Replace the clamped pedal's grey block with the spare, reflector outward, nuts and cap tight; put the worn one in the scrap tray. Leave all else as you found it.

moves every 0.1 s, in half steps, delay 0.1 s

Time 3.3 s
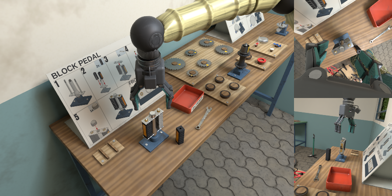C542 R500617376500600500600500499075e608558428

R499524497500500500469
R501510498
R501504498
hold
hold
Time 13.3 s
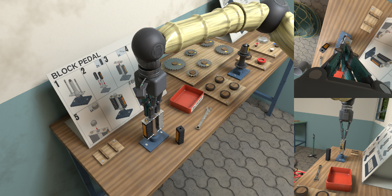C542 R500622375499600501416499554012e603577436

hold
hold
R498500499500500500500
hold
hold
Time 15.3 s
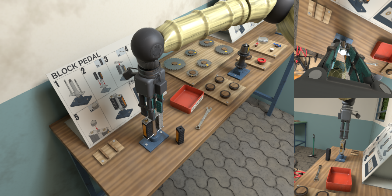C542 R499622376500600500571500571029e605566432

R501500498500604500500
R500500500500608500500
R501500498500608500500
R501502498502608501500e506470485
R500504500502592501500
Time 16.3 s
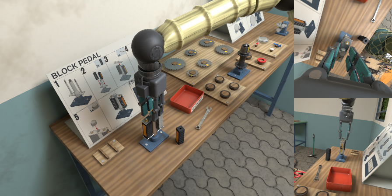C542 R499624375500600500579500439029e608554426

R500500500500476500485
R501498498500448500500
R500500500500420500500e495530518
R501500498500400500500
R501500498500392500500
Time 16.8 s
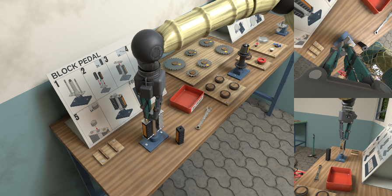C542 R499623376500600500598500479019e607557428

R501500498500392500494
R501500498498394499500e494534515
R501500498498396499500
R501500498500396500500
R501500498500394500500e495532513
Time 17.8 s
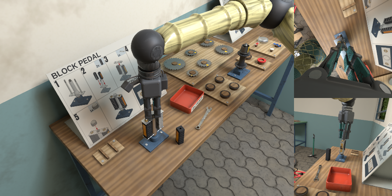C542 R499623376500600501482499598018e604572434

R500500500498394499500
R501500498498394499500
R501500498500396500500e494524506
R501500498498396499500
R501500498498394499500
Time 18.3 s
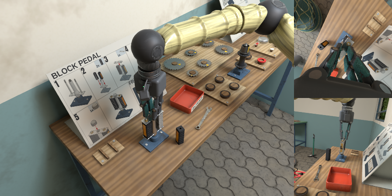C542 R499623376500600500408500540018e603578436

R501500498498394499500e494524506
R501500498500396500500
R501500498500396500500
R501500498498396499500
R501500498498394499500e493526505
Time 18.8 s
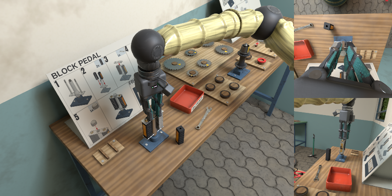C542 R499623376500600500415500447018e601584437

R501500498500394500500
R501500498500394500500
R501500498500396500500
R501500498498410499500
R501502498498428499500e496518503
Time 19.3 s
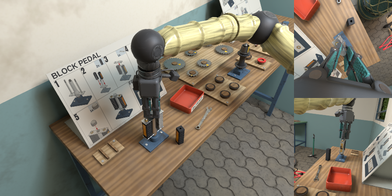C542 R499623376500600500487500401018e600589438

R503502499500456500500
R503502499500482500500
hold
hold
R500498500501524498511
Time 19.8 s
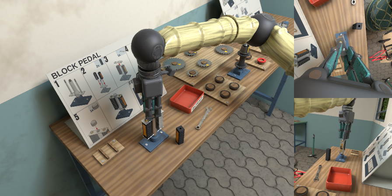C542 R499623376500600500523500403018e599591438

R500496500501552498500
R501494498500578500500
R501496498500596500500e505486498
R500498500500604500500
R500500500500604500500
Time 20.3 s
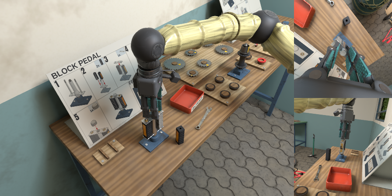C542 R499622376500600500461500408029e600588438

R501498498502606501500e504484497
R501498498502606501500
R498500499500604500500
R500500500500604500500
R501498498500606500500
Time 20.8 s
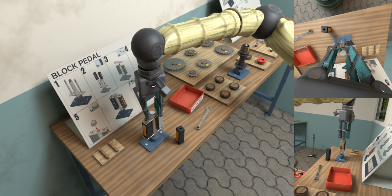C542 R499623376500600500402500481029e602583437

R501498498500606500500e505482496
R498498499500604500500
R500500500500604500500
R501500498500606500500
R501498498502604501500e506480494
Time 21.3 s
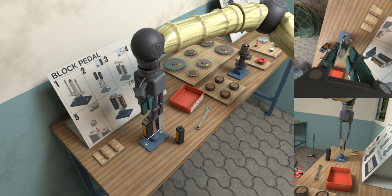C542 R499623376500600500429500570029e603577436

R501500498502604501500
R499500497500606500500
R499498497500606500500
R498498499500604500500e504478493
R500500500500604500500
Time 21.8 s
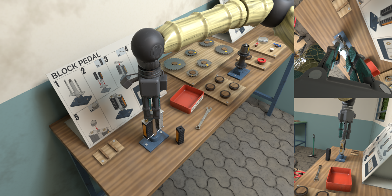C542 R499623376500600500518500598029e605570434

R502500501500606500500
R501498498502606501500
R499498497502604501500e504476489
R501498498500604500500
R500500500500604500500
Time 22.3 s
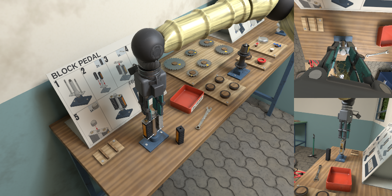C542 R499623375500600500592500540029e606564431

R501498498500608500500
R500498496500608500500e504468484
R500502500501594498500
R499506502500572500500
R500504500500544500500
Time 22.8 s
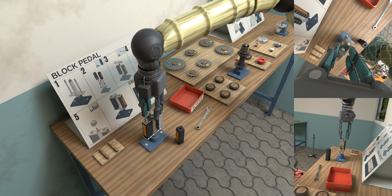C542 R499623376500600500587500451029e607556427

hold
hold
R498500499500500500500
hold
R501500498500500500484
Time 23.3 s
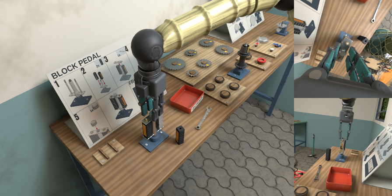C542 R499623376500600500580500439029e608554426

R501500498500482500500
R500500500500458500500
R501500498500430500493e495526513
R501500498500406500500
R501500498500394500500
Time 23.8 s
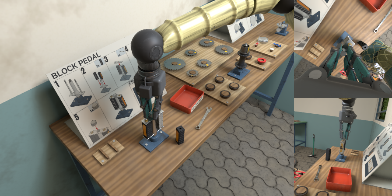C542 R499623376500600500596500473018e607556427

R501500498500392500500e495536518
R501500498498394499500
R501500498498396499500
R501500498498396499500
R501500498500394500500e495532513
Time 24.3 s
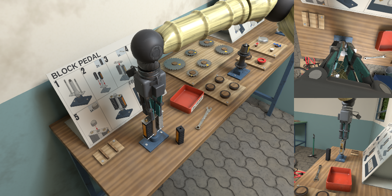C542 R499623376500600500576500565017e606565431

R501500498500394500500
R501500498498396499500
R501500498498396499500
R501500498498394499500e494528510
R501500498498394499500
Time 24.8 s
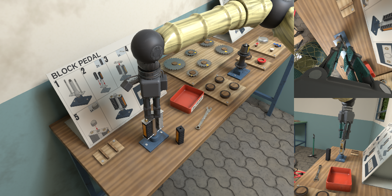C542 R499623376500600501488499599017e604571434

R501500498498396499500
R501500498498396499500e495526509
R501500498498394499500
R501500498498396499500
R501500498498396499500e494524506
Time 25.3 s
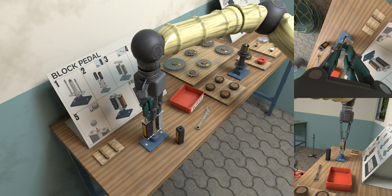C542 R499623376500600500411500545017e603578436

R501500498498394499500
R501500498498394499500
R501500498500396500500e494522503
R501500498500396500500
R501500498498396499500
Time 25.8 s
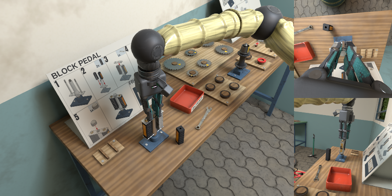C542 R499623376500600500412500452017e601584437

R501500498498394499500
R501500498500394500500e494520503
R501500498500396500500
R501500498498404499500
R501500498500422500500e495516502
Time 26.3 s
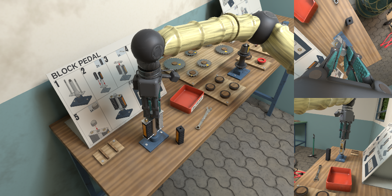C542 R499623376500600500490500401017e600588438

R501500498500446500500
R501500498500474500500
hold
hold
R500498500500522500511
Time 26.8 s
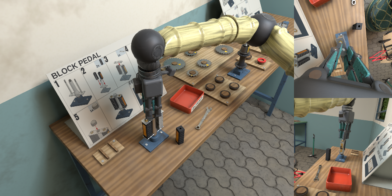C542 R499623376500600500523500403017e599591438

R500494500500548500500
R501494498500574500500
R501496498500594500500e504484497
R499498497500602500500
R498498499500604500500
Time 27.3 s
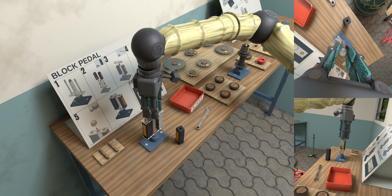C542 R499622376500600500472500404029e600588438

R500500500500604500500e504486497
R500498500500604500500
R500500500500604500500
R501500498500604500500
R501500498500604500500e505482496
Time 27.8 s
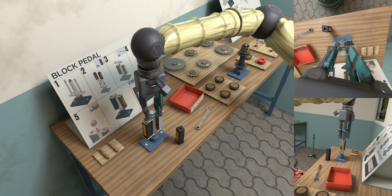C542 R499622376500600500403500477029e601583437

R501500498502600501500
R500504500500582500500
R501504498500560500500
R501502498500532500500
hold
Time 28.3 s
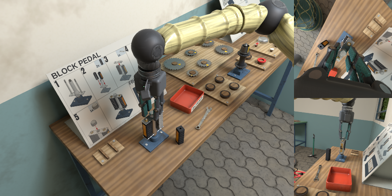C542 R499623376500600500413500549029e603578436

hold
R500500500
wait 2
R499500497500478500484
R499500497500454500500e494516503
R500500500500428500500
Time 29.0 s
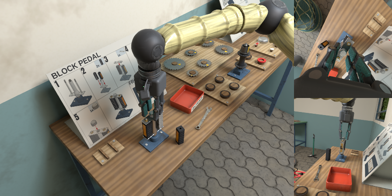C542 R499623376500600500411500545028e603578436

R501500498500408500500
R501500498500398500500
R501500498500394500493e493526505
R500500500500396500504
R500500500501396498500
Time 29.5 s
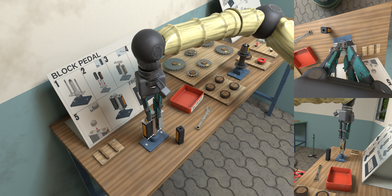C542 R499623376500600500407500464018e602584437

R501500498501396498500
R499498497500396500500
R500498500498396499500e494522503
R500496500498400499500
R500498500500418500500
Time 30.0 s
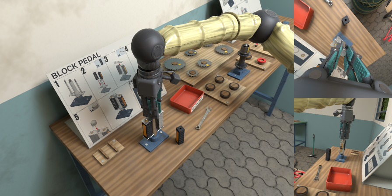C542 R499623376500600500476500403017e600588438

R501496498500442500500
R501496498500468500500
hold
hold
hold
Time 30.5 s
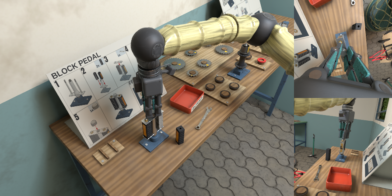C542 R499622376500600500522500403017e599590438

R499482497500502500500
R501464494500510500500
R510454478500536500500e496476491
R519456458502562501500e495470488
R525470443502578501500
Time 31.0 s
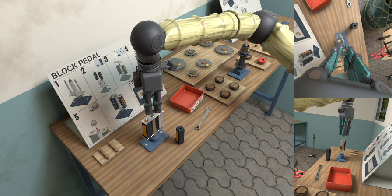C542 R500616374500600499510499401018e599587437

R529490436500586500500
R525516443498590499500
R522538453498592499500
R515552465498596499500e500498500
R512558475500598500500e501504503
